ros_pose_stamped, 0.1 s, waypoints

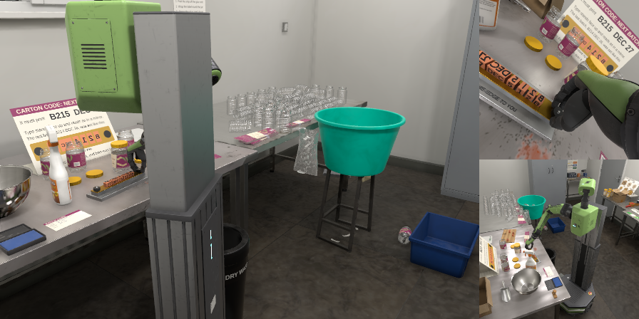R 288 -504 45, 3 -7 -100, 96 -27 5, 19, tips 15 26 125, 24 57 126, 6 62 125, -10 40 66. Base. Camera -455 881 614, 21 -92 -33, -97 -22 -1
pose: {position: {x: 0.2878, y: -0.5037, z: 0.0452}, orientation: {x: 0.797, y: 0.603, z: -0.008, w: 0.036}}
gripper: {position: 0.0191}
thumb: {thumb_x: 0.0148, thumb_y: 0.0257, thumb_z: 0.1245}
index: {index_x: 0.0241, index_y: 0.0573, index_z: 0.1257}
middle: {middle_x: 0.0065, middle_y: 0.0624, middle_z: 0.1254}
ring: {ring_x: -0.0100, ring_y: 0.0398, ring_z: 0.0662}
base: {forward: 0.0000, left: 0.0000, turn_left: 0.000}

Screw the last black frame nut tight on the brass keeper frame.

pose: {position: {x: 0.2861, y: -0.5066, z: 0.0440}, orientation: {x: 0.978, y: 0.205, z: 0.014, w: 0.026}}
gripper: {position: 0.0028}
thumb: {thumb_x: 0.0160, thumb_y: 0.0443, thumb_z: 0.1196}
index: {index_x: 0.0221, index_y: 0.0490, index_z: 0.1218}
middle: {middle_x: 0.0056, middle_y: 0.0521, middle_z: 0.1216}
ring: {ring_x: -0.0100, ring_y: 0.0404, ring_z: 0.0615}
base: {forward: -0.0002, left: 0.0000, turn_left: -0.001}
